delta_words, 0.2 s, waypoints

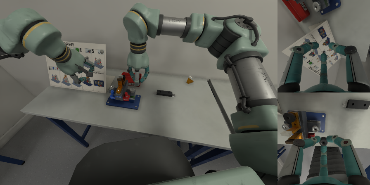R -3 314 376, 0 100 0, 80 1 -60, 19, tips 0 -19 146, 15 8 146, -15 8 146. L -250 275 385, -5 84 53, -6 53 -85, 32, tips 0 24 147, 21 -12 147, -21 -12 147. Base. Camera 496, 0 72 69, 100 0 0

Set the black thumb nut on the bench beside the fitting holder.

R right 44 down 43 away 7 cw 2 close 15t500504498i493496497m506497497 L right 41 up 1 near 2 cw 3 tipright 2 open 1t500500500i500500500m500500500 B500500500
